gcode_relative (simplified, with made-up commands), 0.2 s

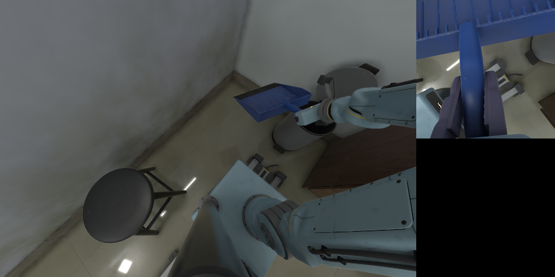R 411 151 660, 22 45 -86, 90 -43 1, 21. Camera -19 222 1097, 27 24 -93, 67 -74 0

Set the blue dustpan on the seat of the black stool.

G91 G1 X-29.9 Y39.3 Z5.3 A3.7 B-1.6 C7.2 S0.0
